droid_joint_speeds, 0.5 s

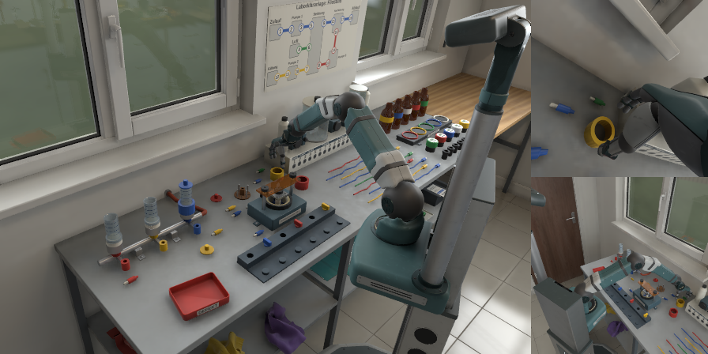R joints 40 55 75 13 0, 615 -439 90, 0 0 -100, 77 -64 0, 76, tips 15 1 124, 22 92 125, 4 92 125. Torso joints 653. Base. Camera 23 1099 1025, 33 -78 -53, -91 -42 5

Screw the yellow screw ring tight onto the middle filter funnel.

[0.00, 0.06, -0.02, -0.05, 0.00, 0.22, 0.000, 0.000, 0.000, 0.000, 0.000, 0.000, 0.000, 0.000, 0.000, 0.000, 0.000, 0.000, 0.000]
